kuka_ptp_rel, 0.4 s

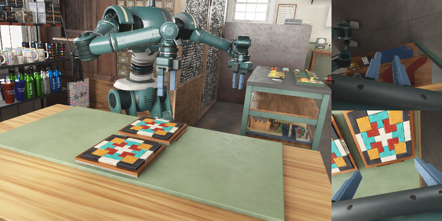R joints 67 49 -60 103 -103 104 20, 462 -246 183, 1 1 -100, -47 88 0, 110. L joints 60 51 -60 110 -106 101 -38, 433 239 144, 0 1 -100, 100 0 0, 24. Torso joints 441. Base. Camera 1211 -902 403, -72 63 -29, 65 76 5

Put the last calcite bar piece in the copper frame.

END
